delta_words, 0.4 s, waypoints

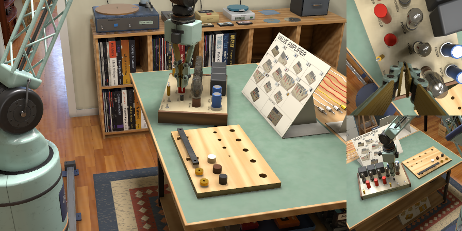R 35 675 1640, 0 100 0, 86 0 -52, 5. Camera 809, 0 45 89, 100 0 0

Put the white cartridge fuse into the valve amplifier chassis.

R down 3 tipaway 0 close 4
